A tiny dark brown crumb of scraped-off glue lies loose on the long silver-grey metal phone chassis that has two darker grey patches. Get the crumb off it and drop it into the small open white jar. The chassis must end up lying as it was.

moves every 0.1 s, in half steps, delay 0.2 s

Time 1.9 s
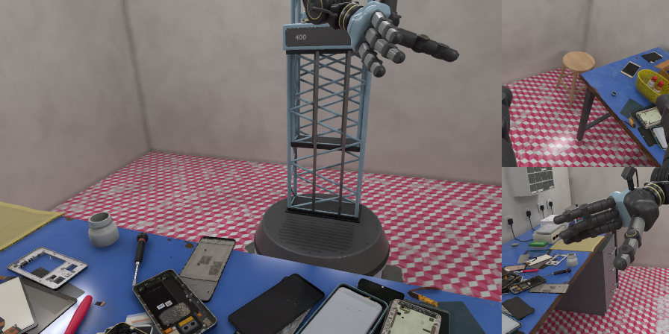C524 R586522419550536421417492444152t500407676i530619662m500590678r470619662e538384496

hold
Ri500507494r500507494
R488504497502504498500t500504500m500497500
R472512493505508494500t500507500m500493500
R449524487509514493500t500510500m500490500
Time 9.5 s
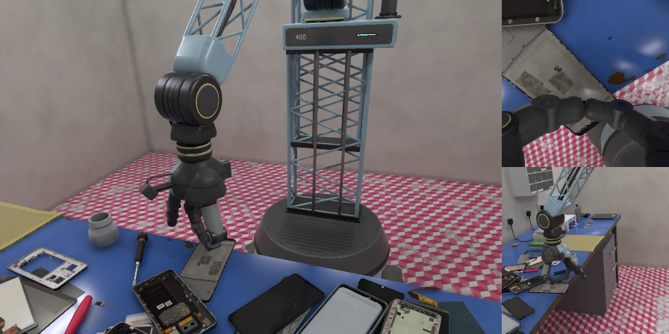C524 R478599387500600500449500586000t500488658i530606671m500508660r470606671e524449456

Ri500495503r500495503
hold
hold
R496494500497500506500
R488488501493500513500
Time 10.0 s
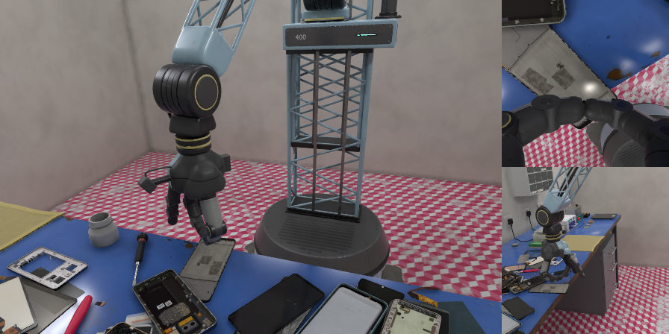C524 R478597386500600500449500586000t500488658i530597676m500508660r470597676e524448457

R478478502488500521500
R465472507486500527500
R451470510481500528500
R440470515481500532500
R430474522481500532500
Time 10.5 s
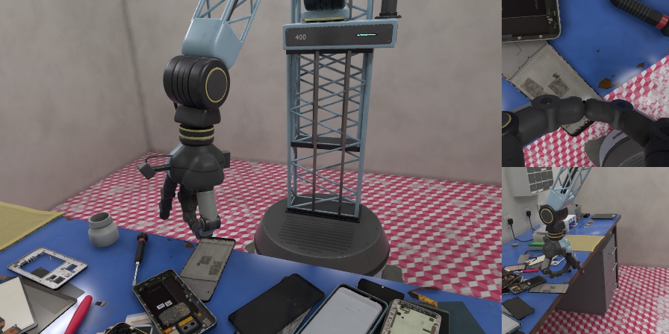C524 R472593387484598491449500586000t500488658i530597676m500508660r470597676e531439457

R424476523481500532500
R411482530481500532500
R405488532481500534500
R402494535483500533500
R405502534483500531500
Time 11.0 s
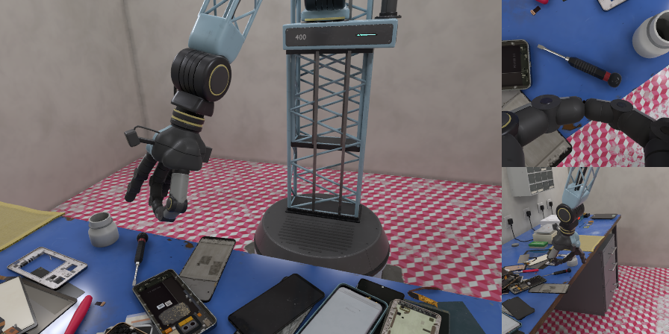C524 R451587392459587475449501586000t500488658i530597676m500508660r470597676e535436457

R409510532486502527500e491548485
R421516529486502523500e493554483
R444518519490500517500
R461518513495500512500
R480512504497500506500
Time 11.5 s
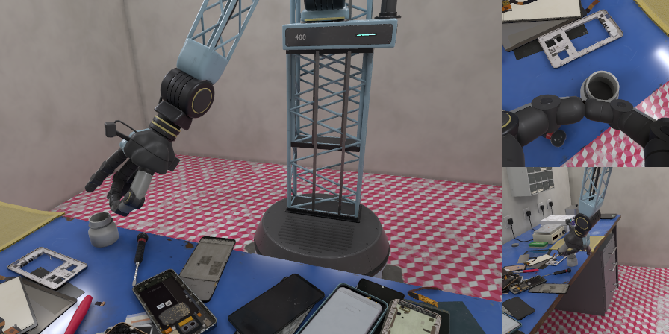C524 R428588400440572464449500586000t500488658i530597676m500508660r470597676e531446454

R494506503
R500500502
hold
Rt500504498m500493496
Rt500501499m500498499
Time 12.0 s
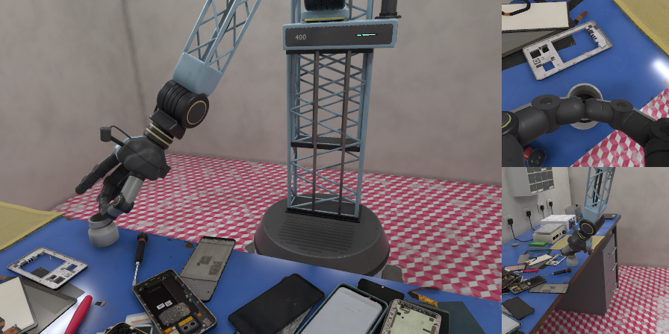C524 R424590401438569463449500586000t500488658i530597676m500508660r470597676e530449454

Rt500499500m500501500
hold
Rt500496500i500512493m500505500r500512493
Rt500493500i500520488m500508500r500520488
Ri500520487m500508500r500520487
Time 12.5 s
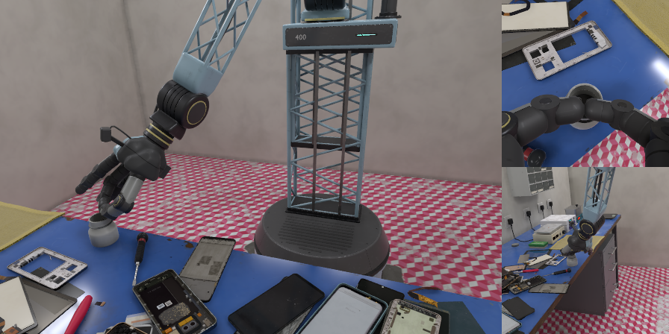C524 R424590401438569463449500586000t500487658i530597676m500509660r470597676e531449454

Rt500496500i500515489r500515489
Ri500509492r500509492
Ri500505496r500505496
R500496500i500505496m500501500r500505496
R502484502t500496500m500504500
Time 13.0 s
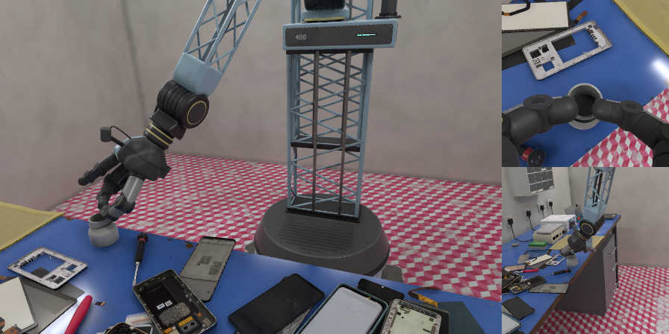C524 R424590401438569463449500586013t500481657i530620661m500517660r470620661e531449454

R506468505t500492500m500508500
R513448507t500489501i500503497m500510500r500503497
R519434510t500490500m500510500
R525424514t500493501
R528422519t500496500
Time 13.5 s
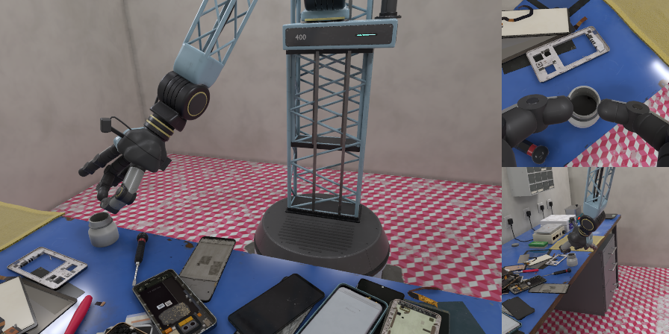C524 R426582402438569463449500586030t500473658i530623659m500526660r470623659e533439456

R530428519
R531438517e537444517
R525454512
R515468509
R506484505
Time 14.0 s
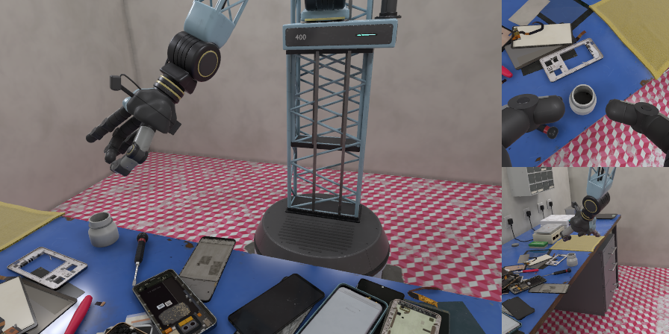C524 R434564406438569463448500586040t500468658i530622659m500531660r470622659e541423461

R502496502
hold
hold
hold
hold
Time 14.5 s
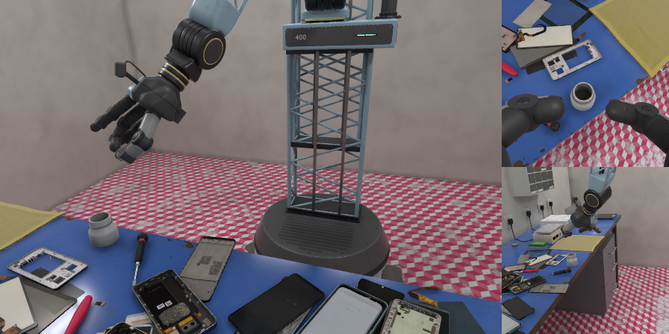C524 R435561407438569463449500586040t500467658i530622659m500531660r470622659e542421462

hold
hold
hold
hold
hold
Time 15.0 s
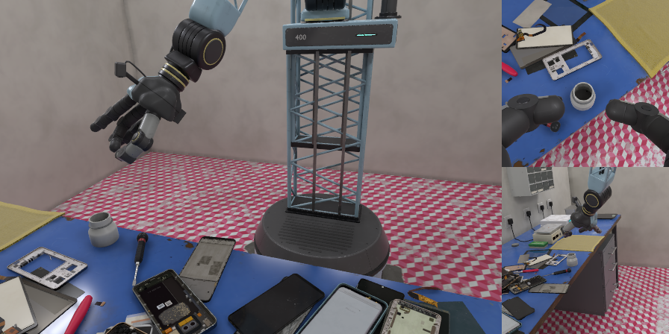C524 R435561407438569463449500586040t500467658i530622659m500531660r470622659e542421462

hold
hold
hold
hold
hold
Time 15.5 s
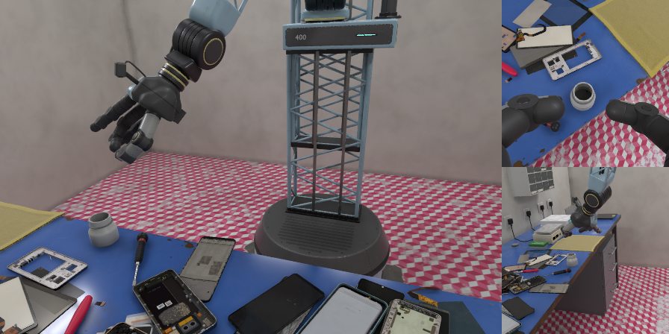C524 R435561407438569463449500586040t500467658i530622659m500531660r470622659e542421462

done
